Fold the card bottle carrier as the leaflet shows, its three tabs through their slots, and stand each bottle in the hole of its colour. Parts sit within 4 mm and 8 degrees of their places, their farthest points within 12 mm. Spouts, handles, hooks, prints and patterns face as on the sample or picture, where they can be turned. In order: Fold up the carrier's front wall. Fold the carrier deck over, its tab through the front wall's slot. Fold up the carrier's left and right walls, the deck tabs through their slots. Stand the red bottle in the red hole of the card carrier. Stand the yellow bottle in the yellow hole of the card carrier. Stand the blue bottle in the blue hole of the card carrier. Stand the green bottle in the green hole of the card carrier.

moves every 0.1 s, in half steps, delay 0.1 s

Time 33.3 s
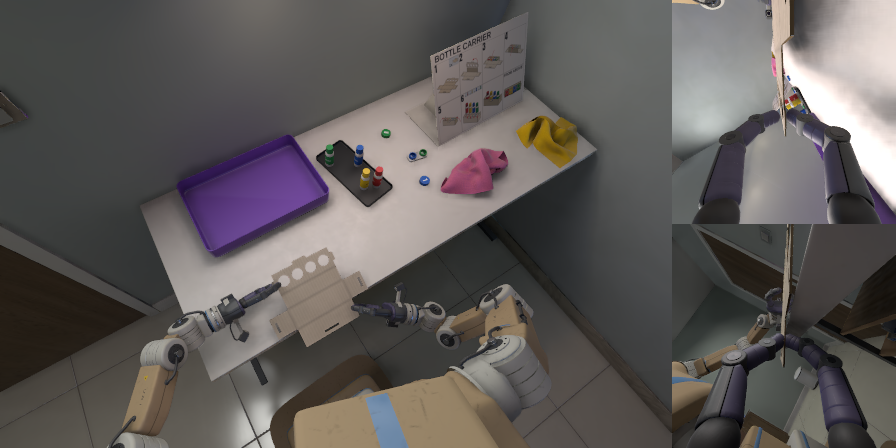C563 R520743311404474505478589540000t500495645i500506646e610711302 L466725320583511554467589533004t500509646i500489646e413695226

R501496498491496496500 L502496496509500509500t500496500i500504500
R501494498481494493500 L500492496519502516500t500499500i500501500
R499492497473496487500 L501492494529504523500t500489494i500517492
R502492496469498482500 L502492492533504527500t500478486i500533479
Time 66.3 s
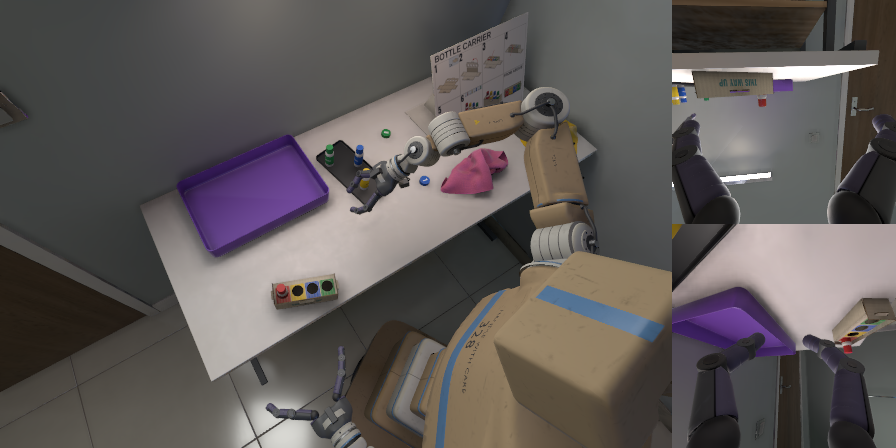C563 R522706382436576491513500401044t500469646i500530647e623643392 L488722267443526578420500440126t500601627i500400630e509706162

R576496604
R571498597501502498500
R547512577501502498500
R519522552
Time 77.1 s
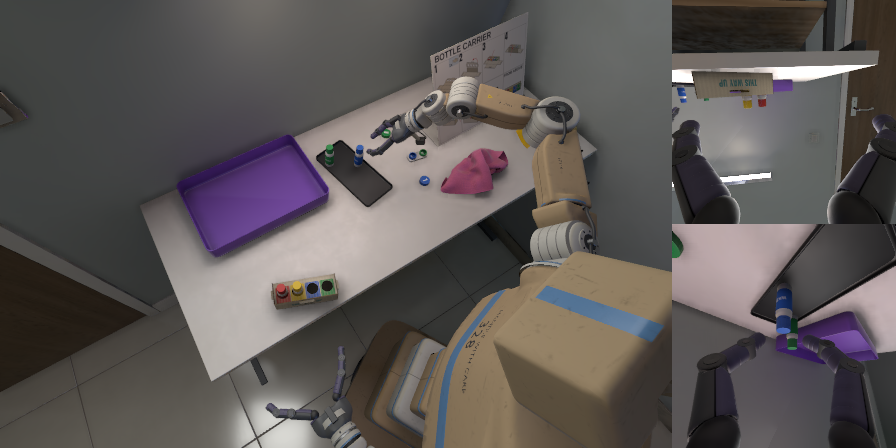C563 R534710429438577515476500403044t500470646i500530646e625648392 L488722267442526577420500440126t500601627i500400630e509706162

R469534505
R476528504t500505500i500495500
R483520503t500505500i500495500
R489512499t500505500i500495500
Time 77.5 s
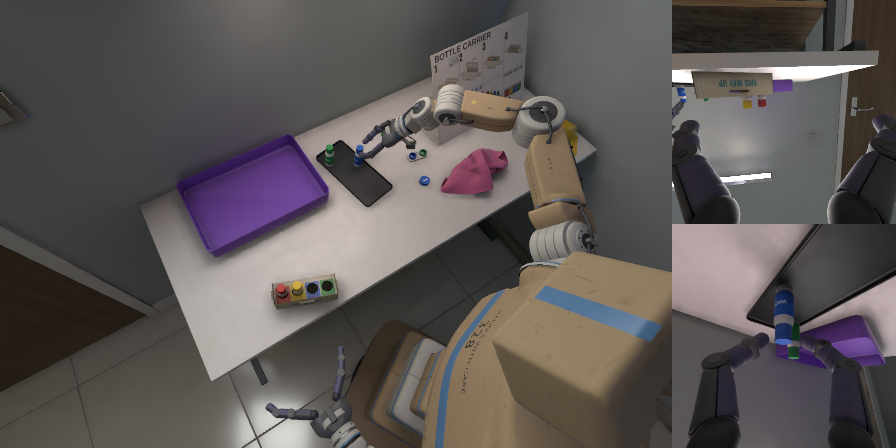C563 R528717430438577516475500403034t500475646i500525646e619649393 L488722267442526577420500440126t500601627i500400630e509706162

R495504497t500505500i500495500
R498498499t500505500i500495500
Rt500505500i500495500
R501492498t500505500i500495500
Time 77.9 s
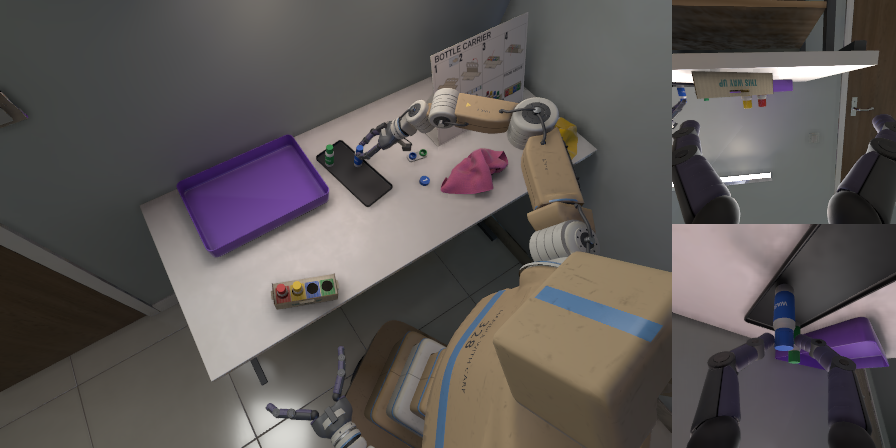C563 R526719431438577516475500403021t500482646i500519647e617650393 L488722267442526577420500440126t500601627i500400630e509706162

R500460496500498500500t500502499i500495498
R497428488500496500500t500507497i500488495
R490418457500494500500t500512495i500481492
R479430425500494500500t500513495
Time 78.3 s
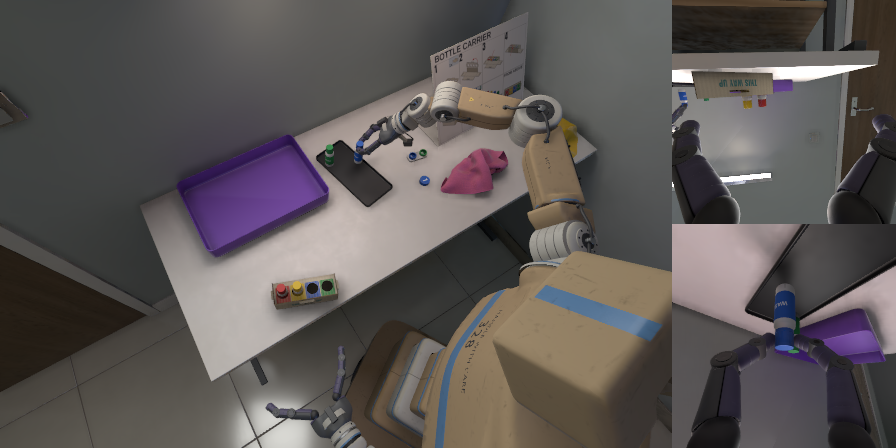C563 R526710429437576515477500403018t500483646i500517646e619645392 L488722267442526577420500440126t500601627i500400630e509706162

R468456397500492500500t500513495i500482493
R462482381500492500500e482480496
R460494373500492500500
R461496374500492500500
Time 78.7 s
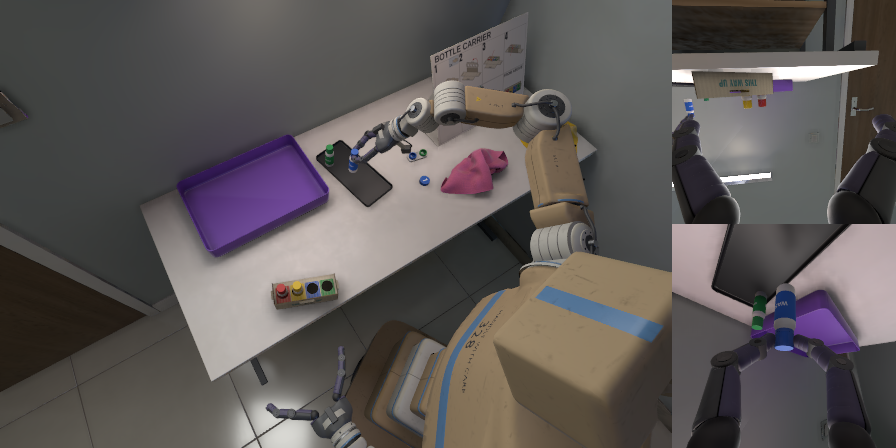C563 R519702407437576512482500402017t500484646i500517646e616641391 L488722267442526577420500440126t500601627i500400630e509706162

R462496377498492499500
R464496378498492499500
R461496374500492500500e431474482
R462496372500492500500e422468473
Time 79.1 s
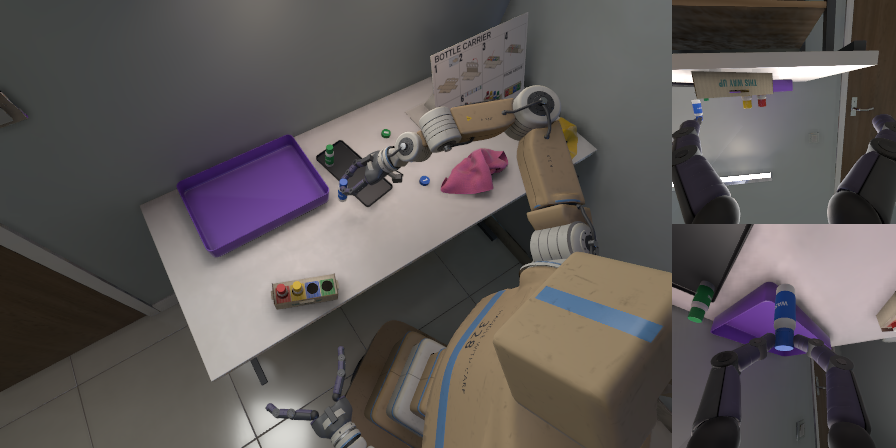C563 R510702380436577508487500401017t500484646i500517646e604637389 L488722267442526577420500440126t500601627i500400630e509706162

R462496372500492500500e415470465
R462496377499492502500e413480460
R462496377497492501500e411480450
R462496377498492499500e413480442
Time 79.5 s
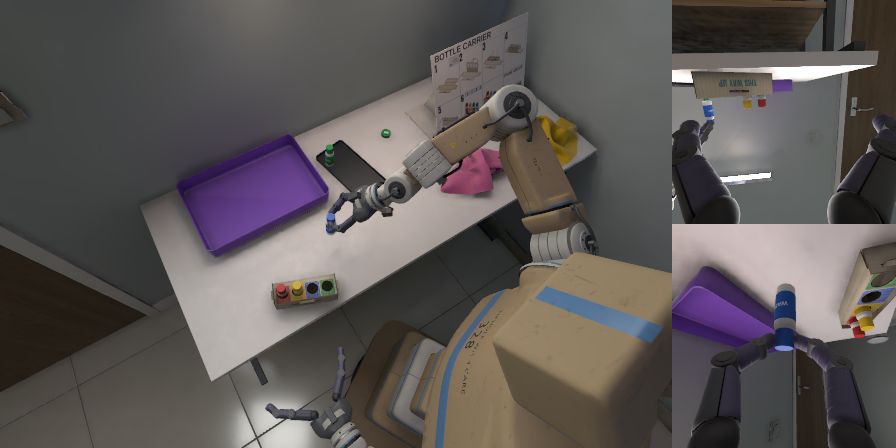C563 R501702353436576505493500400017t500484646i500517646e585631379 L488722267442526577420500440126t500601627i500400630e509706162

R464494378500492500500e414482431
R465496380500492500500e419488425
R471506401499492502500e436498435
R481514430499494502500
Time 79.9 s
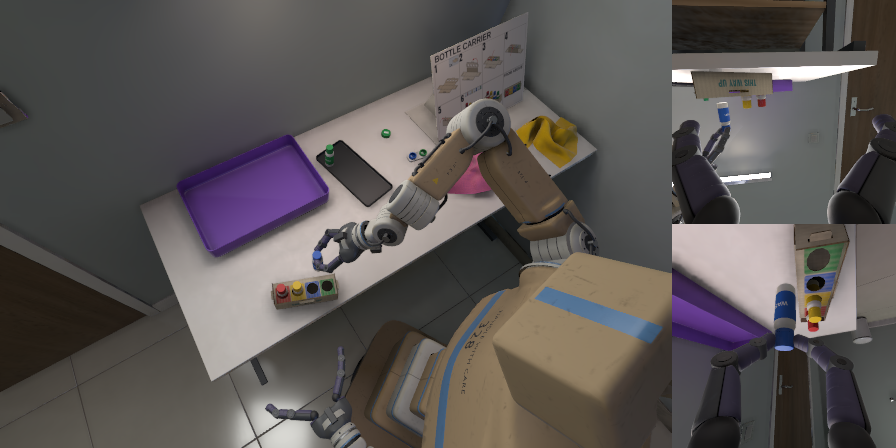C563 R493702327436577501499500400017t500484646i500517646e568628364 L487722267442526577420500440126t500601627i500400630e509707162

R491510464500496500500
R499502488
hold
hold
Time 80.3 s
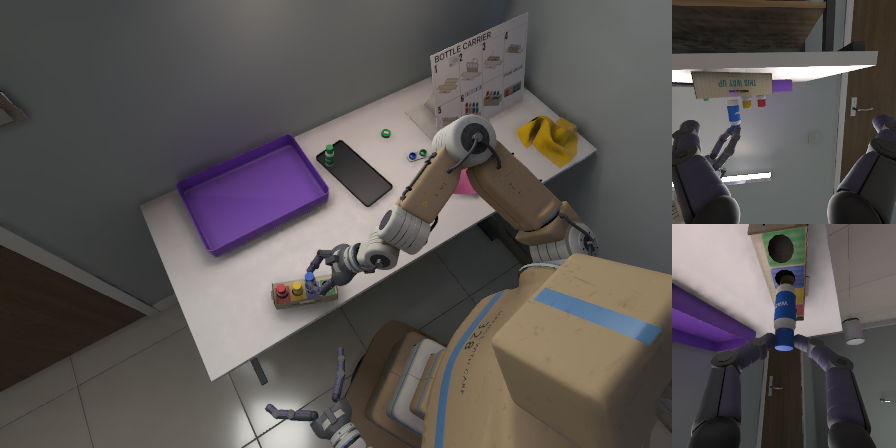C563 R491704320436577500501500400017t500484646i500517646e565629361 L487722267442526578420500440126t500601627i500400630e509707162

hold
hold
R505498503
R506498505
hold
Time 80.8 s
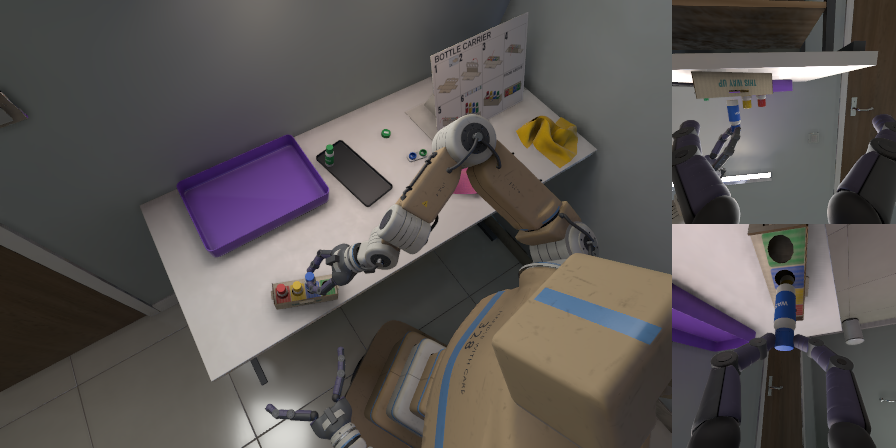C563 R491704320436577500501500400017t500484646i500517646e566629361 L487722267442526578420500440126t500601627i500400630e509706162

hold
hold
R504506502499500502500
R504516502
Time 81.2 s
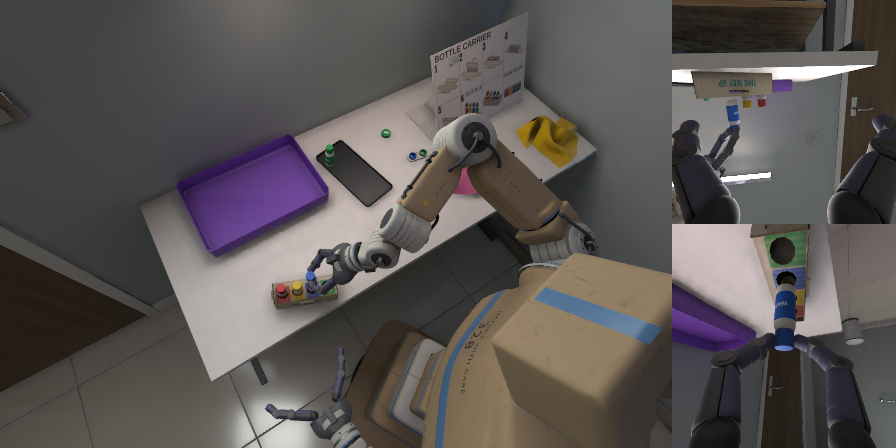C563 R491705321436577499501500400017t500484646i500517646e566629362 L487722267442526578420500440126t500601627i500400630e509706162

R504520502
R503520499
R503524499
R503532499
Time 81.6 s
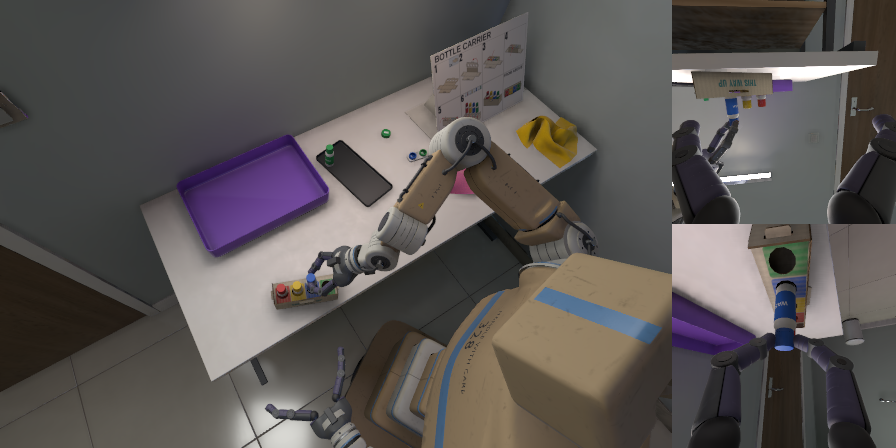C563 R491710321436576499501500400017t500484646i500517646e564633362 L487722267442526578420500440126t500601627i500400630e509706162

R504536502
R504538502
R502530501
R502518501
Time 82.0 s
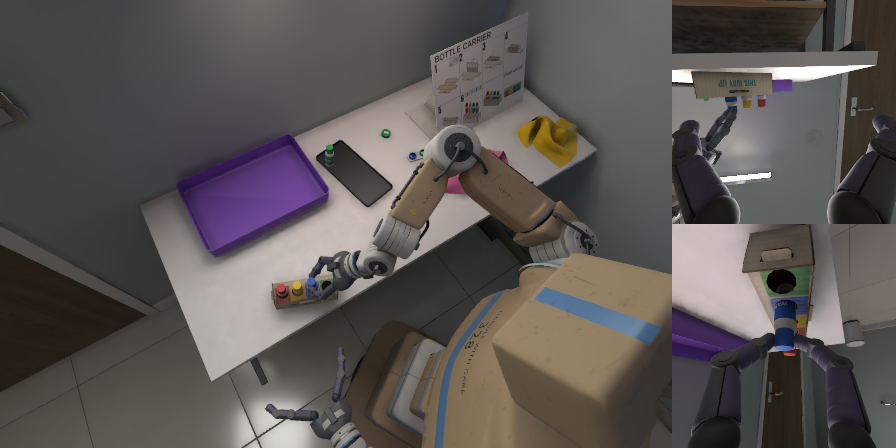C563 R491718321436576499501500400017t500484646i500517646e562639363 L487722267442526578420500440126t500601627i500400630e509706162

R504508500
Rt500514494
hold
hold
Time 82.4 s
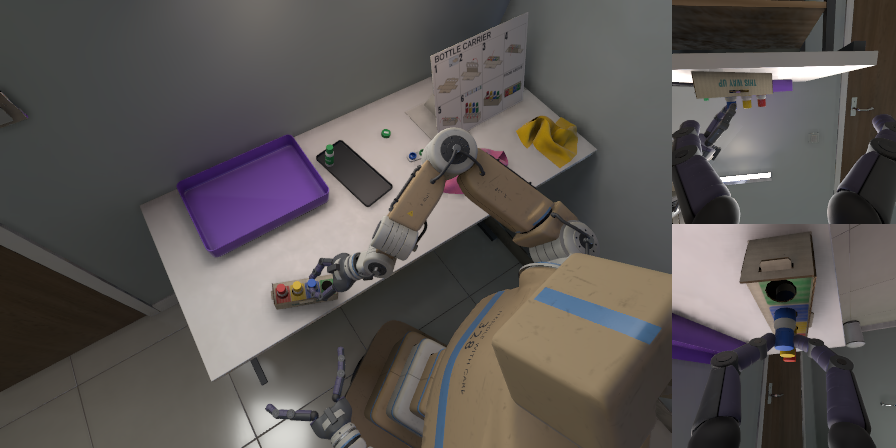C563 R492720321436576499501500400017t500484646i500517646e562640363 L487722267442526578420500440126t500601627i500400630e509706162

R502498501t500507497i500491497
R502500501t500499500i500499500
Rt500498500i500502500
R504494500t500496500i500504500
R507478499t500489500i500510500
R512460503t500487500i500512500e513468502
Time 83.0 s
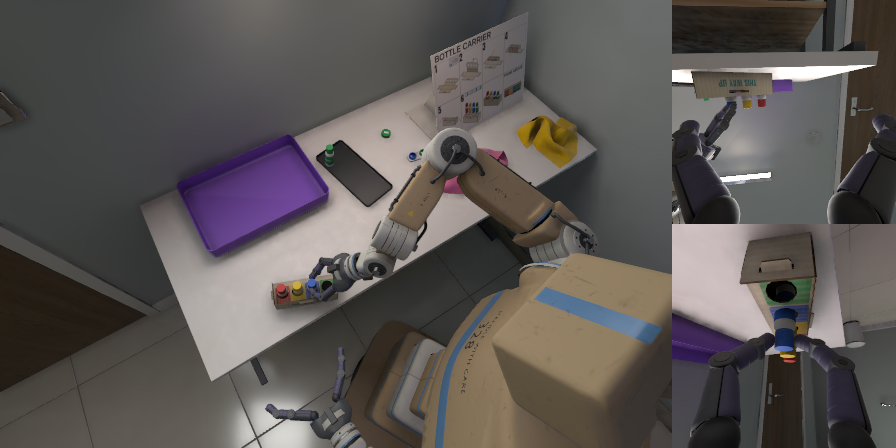C563 R492720321436576499501500400022t500481646i500519646e562640363 L487722267442526578420500440126t500601627i500400630e509706162

R520442519500504500500t500491500i500508500
R524436541500508500500t500497500
R525454577500514500500
R524480610500522500500
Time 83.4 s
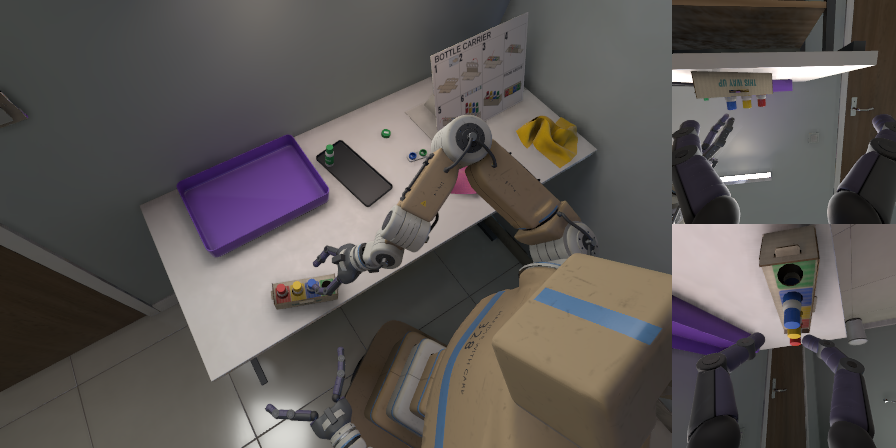C563 R495709325435576501498500400044t500469646i500530646e567632365 L487722267442526578420500440126t500601627i500400630e509706162

R523494625500524500500e560504554
R523496627500526500500e560506550
R523496627500526500500e559512544
R522498624500526500500e555514538
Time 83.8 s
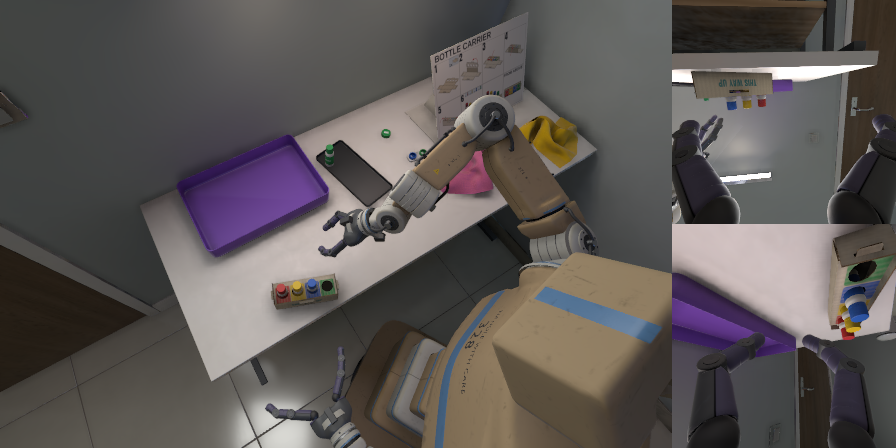C563 R500707354437576513479499402044t500469646i500530646e584633379 L488722267442526578420500440126t500601627i500400630e509706162

R522498629500526500500e553514533
R523496627500526500500
R522496624503526499500
R522496622503524499500
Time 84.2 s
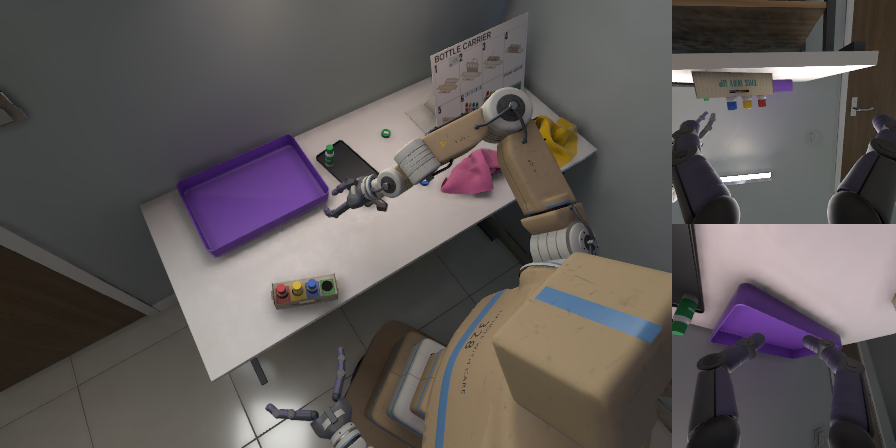C563 R504707379440577523463499407044t500469646i500530646e593635385 L488722267442526578420500440126t500601627i500400630e509706162

R521496621500524500500
R522496624500526500500e514508507
R519498621502526501500e501506503
R513502611502522501500
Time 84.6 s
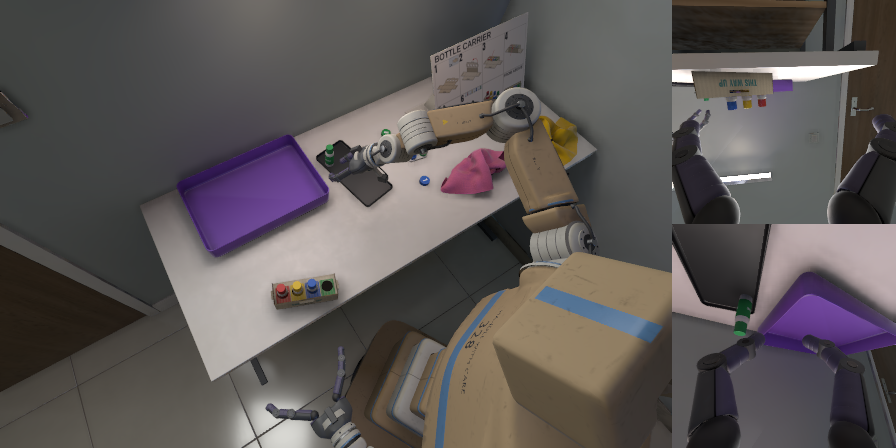C563 R509707409446577534445499416044t500469646i500530646e599638388 L488722267442526578420500440126t500601627i500400630e509706162

R502512581502516501500
R492518547502508501500
R493510519
hold
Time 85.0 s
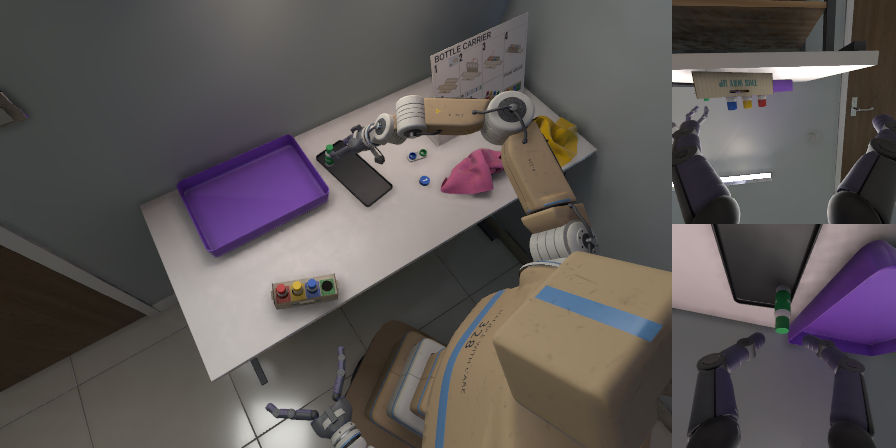C563 R509710425450577540437499422044t500469646i500530646e596641388 L488722267442526577420500440126t500601627i500400630e509706162

hold
R500498496
hold
R495506502t500505500i500495500
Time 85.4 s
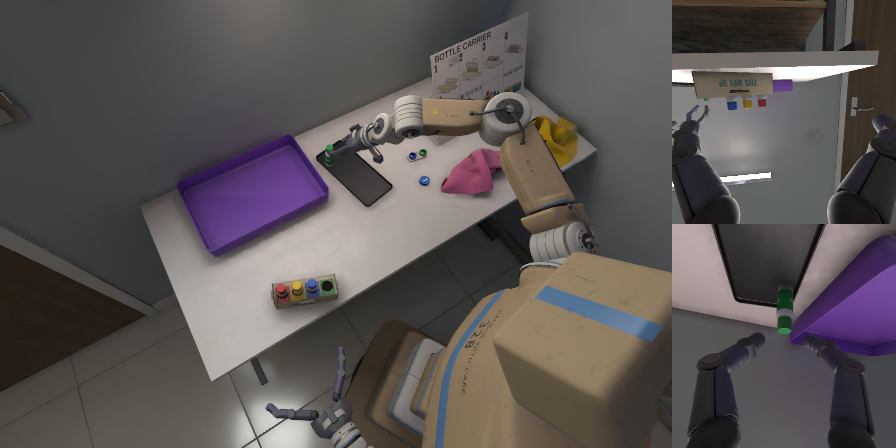C563 R508710425450577540437500422044t500469646i500530646e596642388 L488722267442526578420500440126t500601627i500400630e509706162

R484520510
R475530515t500505500
R477530515503502499500t500505500i500496500
R483524512t500505500i500496500
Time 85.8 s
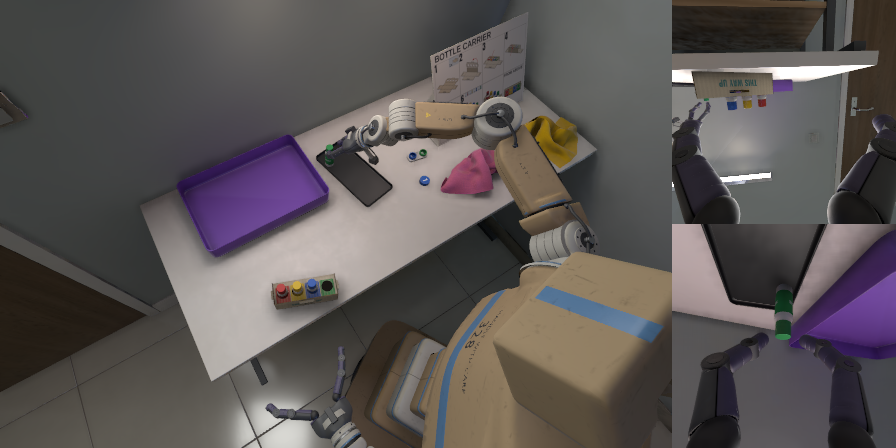C563 R505714428450577540437499422035t500474646i500525646e592644387 L488722267442526577420500440126t500601627i500400630e509706162

R489516508t500505500i500496500
R496508505499500502500t500505500i500496500
Rt500505500i500496500
R501498498t500505500i500496500
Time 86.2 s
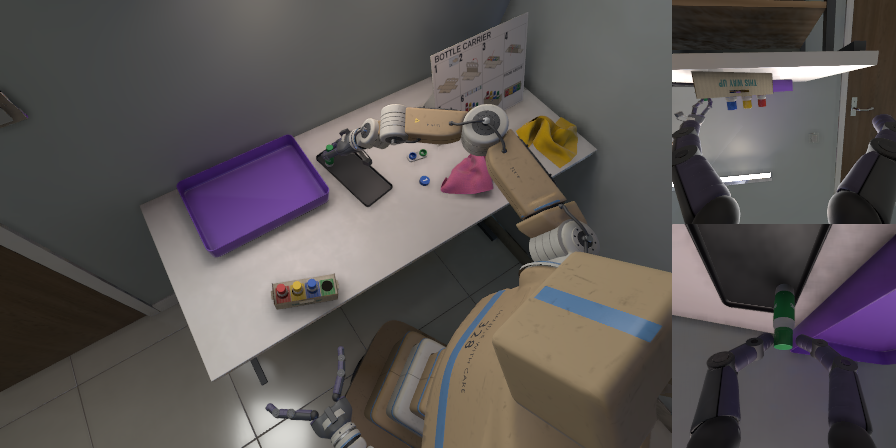C563 R502719430450577541437500423024t500481646i500521646e588648386 L488722267442526577420500440126t500601627i500400630e509706162

Rt500505500i500496500
R501490498500498500500t500502499i500496499
R501476498500496500500t500506497i500488496
R501448498500492500500t500511495i500481492
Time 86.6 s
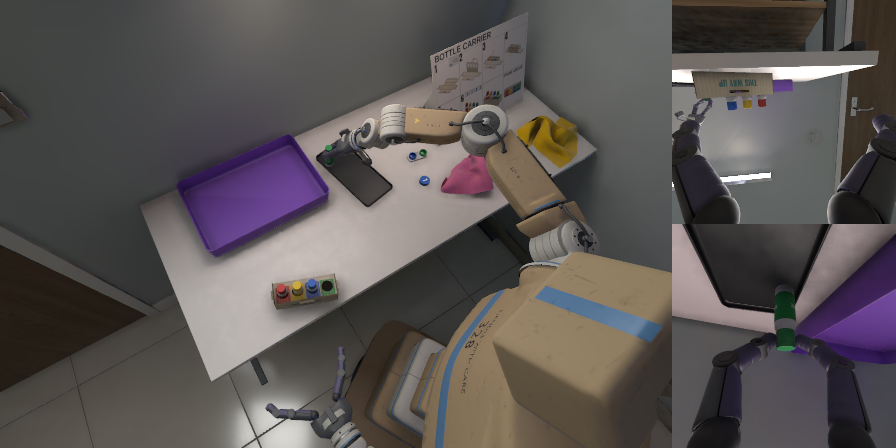C563 R502718430450577540437500422019t500484646i500519647e588647386 L488722267442526577420500440126t500601627i500400630e509706162

R503414495500486500500t500512495i500481492
R503406470500478500500t500513495e521448497
R502434428500470500500
R501460394500466500500
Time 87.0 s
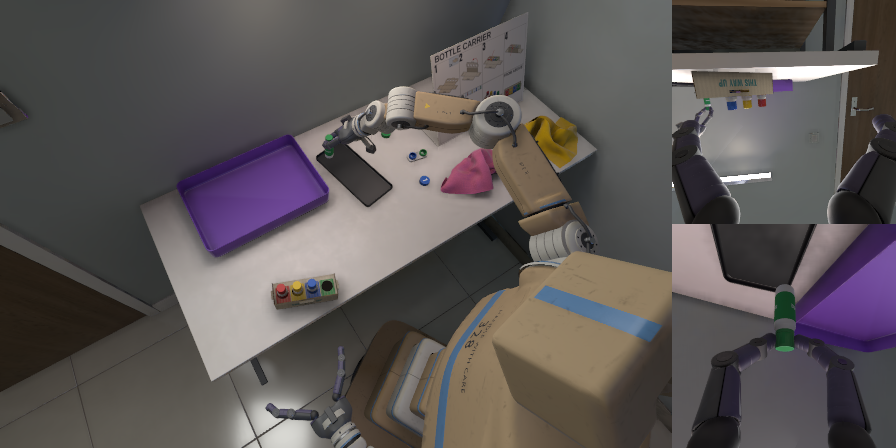C563 R502702426445576533448500415017t500484646i500518646e594638386 L488722267442526578420500440126t500601627i500400630e509706162

R502482378500466500500
R502494374500466500500
R500498369498464499500e507490499
R500498369498464499500e498486495
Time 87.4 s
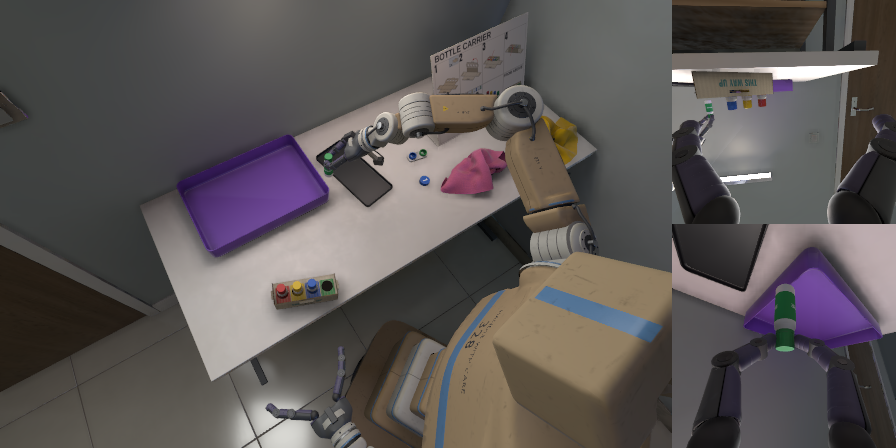C563 R502699403439576521468500405017t500484646i500518646e599636387 L488722267442526578420500440126t500601627i500400630e509706162

R500498369498464499500
R500498369500466500500
R499498370500466500500
R500498369498464499500
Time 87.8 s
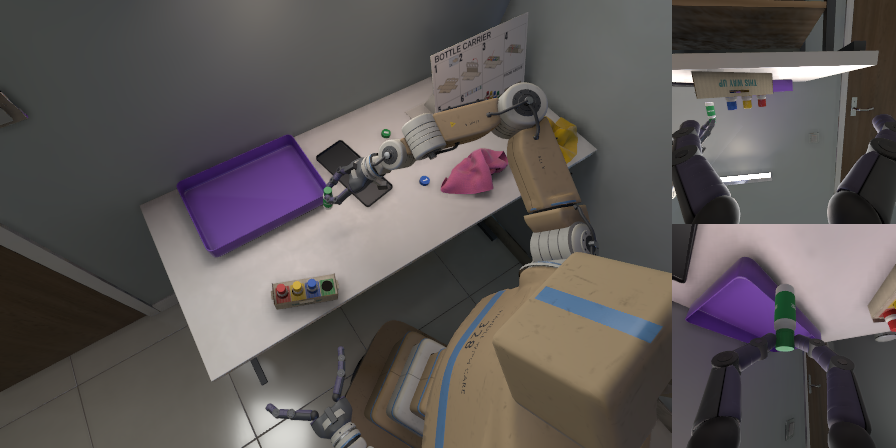C563 R501699371435576503496501400017t500484646i500518646e597633385 L488722267442526577420500440126t500601627i500400630e509706162

R498496372498464499500e464488482
R499496370498464499500e456486476
R500496373498466499500e453488473
R501504376500466500500e450494471
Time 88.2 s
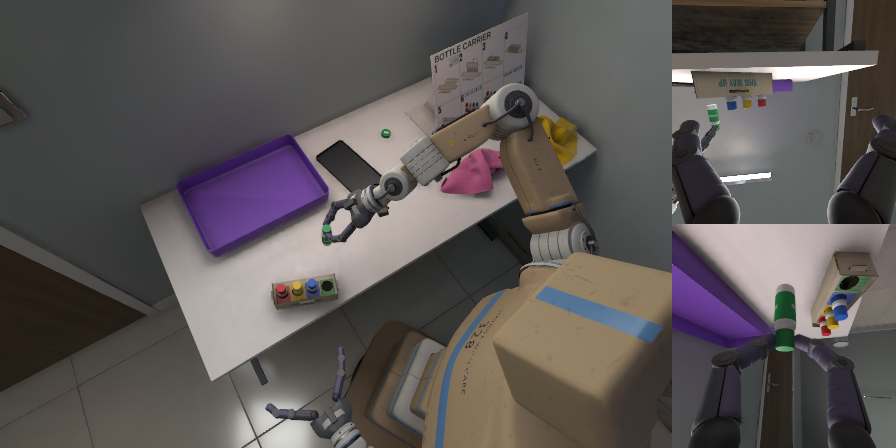C563 R501699347437577488519501402017t500484646i500518646e591631382 L488722267442526577420500440126t500601627i500400630e509706162

R499514388499468502500e451504474
R501520420498474499500
R501522461498484499500
R502514492499492502500
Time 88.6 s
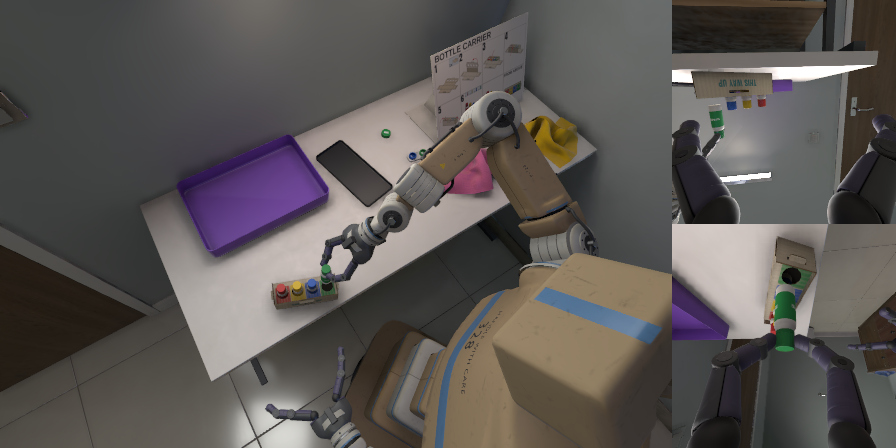C563 R501703322442577474542500409017t500484646i500518646e580631376 L487722267442526578420500440126t500601627i500400630e509706162

R504506502
R504500502
hold
hold
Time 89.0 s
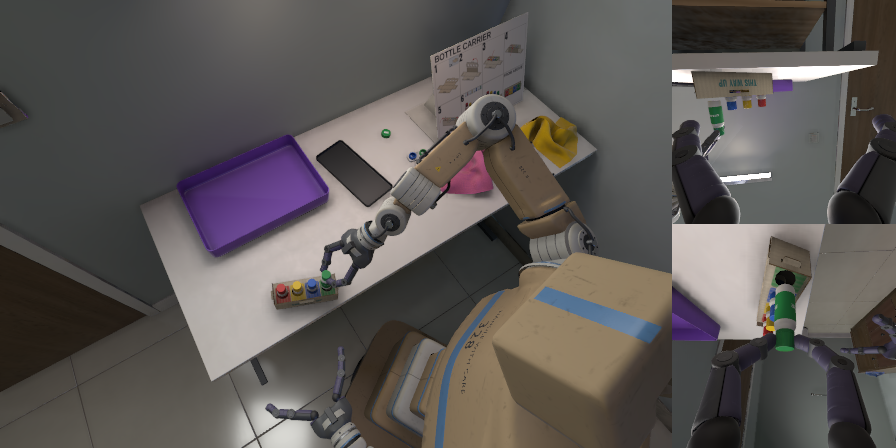C563 R501704322442577472544500410017t500484646i500518646e580633377 L488722267442526578420500440126t500601627i500400630e509706162

hold
R505506504496500498500
R505514507494500499500
R505520507
R504520502
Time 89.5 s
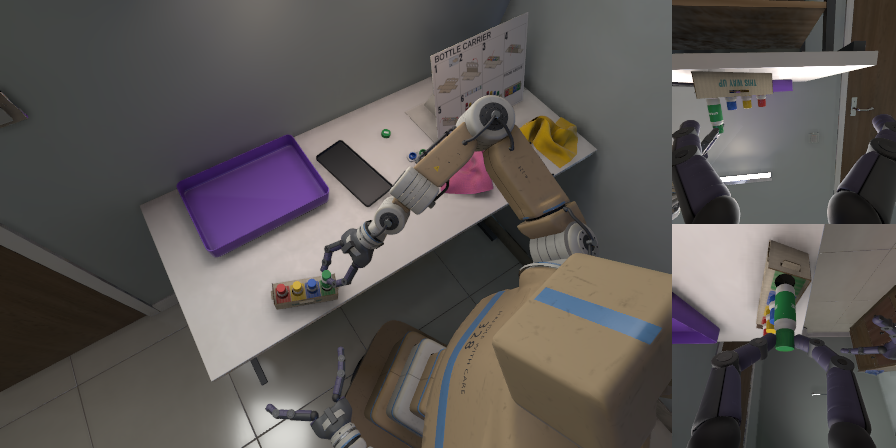C563 R501707323442576470544498410017t500484646i500518646e581636379 L488722267442526578420500440126t500601627i500400630e509706162

R503526499
R503532499
R503536499
R502536501
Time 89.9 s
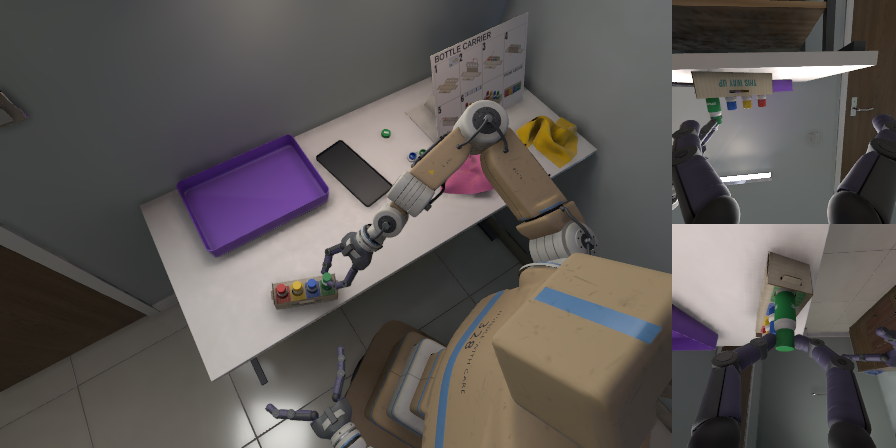C563 R501714323442576470544498410017t500484646i500518646e579641379 L487722267442526578420500440126t500601627i500400630e509706162

R502528501
R502518501
R503508499
hold
